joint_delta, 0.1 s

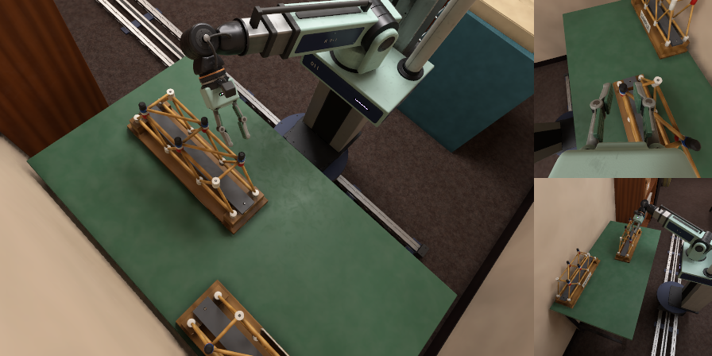R joints 19 102 39 39 -127 101 -82, 593 1 269, 20 76 -62, 96 -26 -1, 34. Torso joints 627. Base. Camera 904 271 1012, -35 -18 -92, -68 72 12

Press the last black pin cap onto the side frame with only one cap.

R535526505505509544501500 B500500500
